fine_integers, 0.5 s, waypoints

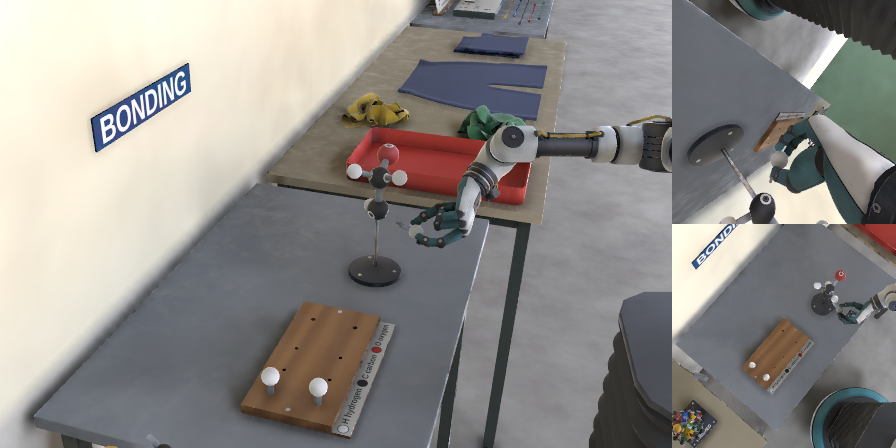R 499 -366 121, 91 25 -32, -38 81 -45, 21, tips 15 27 124, 24 64 126, 6 64 125, -10 43 56, -22 42 51. Base. Camera 431 910 823, 16 -86 -48, -98 -19 2
49860,-36641,12085,-7059,17603,-1499,2144,1472,2749,12432,2420,6364,12558,587,6423,12493,-987,4305,5615,-2183,4152,5106,0,0,0

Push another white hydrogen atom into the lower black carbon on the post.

50681,-37702,12685,-7952,17292,-2118,744,1670,4230,12037,2264,5556,12285,544,5850,12213,-1009,4260,5595,-2147,4152,5099,24,-9,0
